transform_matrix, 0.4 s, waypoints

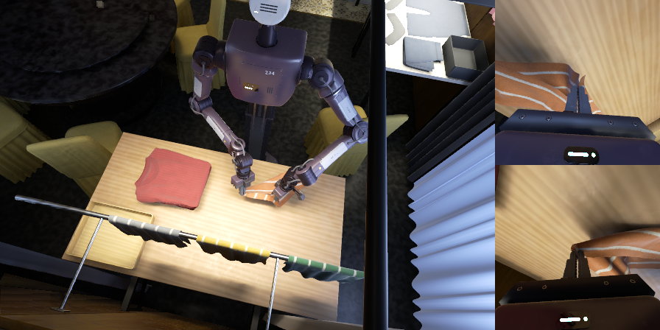R 413 3 900, 37 7 -93, -67 71 -22, 3. L 412 178 917, 16 -18 -97, 78 -58 23, 2. Base. Camera 942 78 2265, -45 -5 -89, -20 98 4
right matrix: -0.644 -0.668 0.373 0.413 -0.698 0.712 0.069 0.003 -0.312 -0.216 -0.925 0.900; gripper: 0.003
left matrix: 0.608 0.778 0.158 0.412 0.793 -0.583 -0.177 0.178 -0.045 0.233 -0.972 0.917; gripper: 0.002
base: 0.000 0.000 0.000

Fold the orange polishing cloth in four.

right matrix: -0.433 -0.785 0.443 0.414 -0.848 0.521 0.095 -0.001 -0.305 -0.334 -0.892 0.937; gripper: 0.006
left matrix: 0.557 0.786 0.268 0.414 0.830 -0.524 -0.188 0.181 -0.007 0.327 -0.945 0.952; gripper: 0.000
